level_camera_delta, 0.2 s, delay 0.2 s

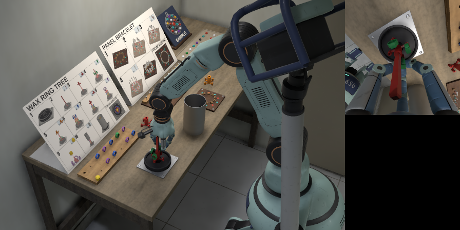R -27 1118 1120, 1 100 7, -8 -6 99, 3, tips 0 -8 147, 9 5 147, -9 5 147. Base. Camera 1186, 1 65 76, 100 -1 0

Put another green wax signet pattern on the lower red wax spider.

R500503500501500500497t500501500i499499500m502499500
